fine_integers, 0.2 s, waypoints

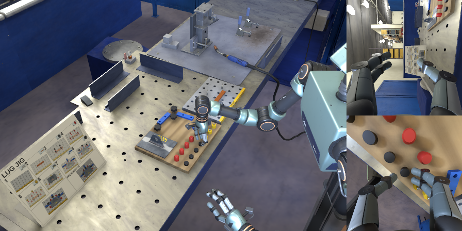R 515 -292 46, 0 0 -100, 34 -94 0, 29, tips 0 -24 145, 12 23 146, -12 22 146. L 501 201 256, 65 -76 2, 5 2 -100, 55, tips 0 37 145, 12 -35 146, -12 -35 146. Base. Camera 589 884 1283, 4 -74 -67, -100 -3 -3
51479,-29220,4553,30925,5488,5,2912,0,-2362,14497,1152,2279,14643,-1152,2241,14631,50072,20057,25556,-6183,17906,-17884,5507,0,3669,14538,1152,-3547,14630,-1152,-3548,14630,0,0,0

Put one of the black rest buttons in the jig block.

51420,-29309,3569,30945,5353,15,2890,0,-2370,14494,1151,2241,14634,-1152,2256,14629,50069,20048,25551,-6182,17917,-17870,5555,0,3666,14542,1152,-3583,14634,-1151,-3583,14634,-4,9,4
